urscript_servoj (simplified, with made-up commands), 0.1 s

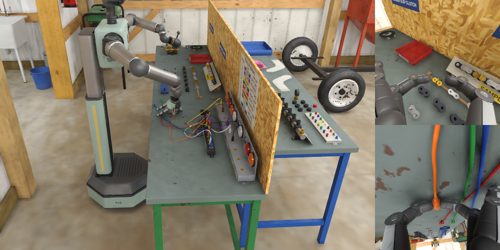R joints 84 62 -115 102 -50 17 -55, 434 -265 4, -12 45 -88, -99 -9 9, 10, tips 0 -16 129, 23 100 131, 0 11 131, -23 101 131. L joints 65 87 -76 125 -43 -63 -134, 562 516 227, 73 50 -47, 57 -82 1, 25, tips 0 23 129, 23 -102 129, 0 -20 131, -23 -103 129. Torso joints 821. Base. Camera 419 -2284 1057, 5 87 -49, 100 -6 0
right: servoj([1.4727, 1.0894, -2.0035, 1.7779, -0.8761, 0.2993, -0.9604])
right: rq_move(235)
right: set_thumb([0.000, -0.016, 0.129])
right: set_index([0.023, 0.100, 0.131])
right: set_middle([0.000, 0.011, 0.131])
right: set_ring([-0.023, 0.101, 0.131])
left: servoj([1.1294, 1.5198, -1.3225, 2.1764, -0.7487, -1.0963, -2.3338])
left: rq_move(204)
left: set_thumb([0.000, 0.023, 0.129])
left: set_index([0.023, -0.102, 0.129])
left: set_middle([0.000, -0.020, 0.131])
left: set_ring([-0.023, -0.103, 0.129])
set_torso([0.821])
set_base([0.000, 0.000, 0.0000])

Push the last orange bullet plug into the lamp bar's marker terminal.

right: servoj([1.4775, 1.0920, -2.0015, 1.7826, -0.8854, 0.3033, -0.9566])
right: rq_move(255)
right: set_thumb([0.000, -0.005, 0.122])
right: set_index([0.023, 0.099, 0.132])
right: set_middle([0.000, -0.008, 0.117])
right: set_ring([-0.023, 0.100, 0.132])
left: servoj([1.1300, 1.5200, -1.3219, 2.1768, -0.7505, -1.0960, -2.3325])
left: set_middle([0.000, -0.020, 0.130])
set_base([0.000, 0.000, -0.0005])
